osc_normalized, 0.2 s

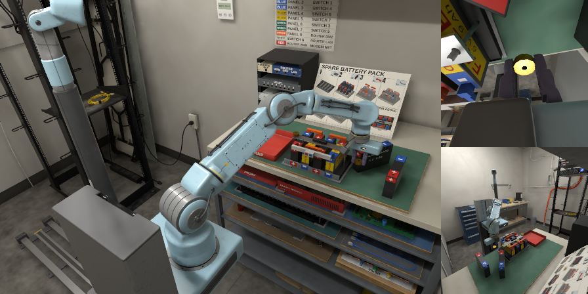R 663 -297 112, 0 0 -100, -2 -100 0, 25. Base. Camera -374 -525 836, 64 54 -54, 60 -80 -9

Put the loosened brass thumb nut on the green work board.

[-0.015, -0.022, -0.104, 0.000, -0.001, -0.338, 1.00, 0.000, 0.000, 0.000]
